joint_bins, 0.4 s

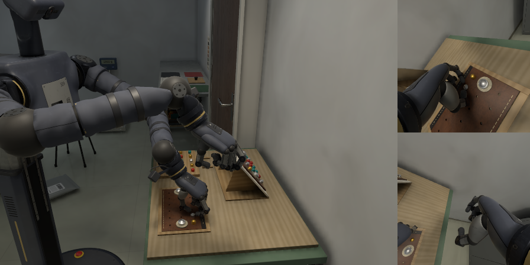R joints 92 37 -82 75 -114 70 -140, 701 -220 254, 0 0 -100, 100 0 0, 28, tips 16 17 107, 16 77 108, 6 43 74, -10 40 66, -21 39 59. L joints 66 -1 -85 65 32 -67 66, 612 -108 21, 0 0 -100, -99 15 0, 9, tips 14 -30 105, 22 -63 107, 7 -45 63, -10 -43 56, -22 -42 51. Torso joints 737. Base. Camera 782 -857 625, -19 90 -39, 98 21 1

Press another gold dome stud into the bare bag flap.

128 128 128 128 128 128 128 75 128 128 128 128 128 128 128 128 128 128 128 128 128 128 128 131 149 133 159 131 116 128 29 129 129 129 126 127 129 128 129 136 128 130 134 128 129 131 128 128 128 128
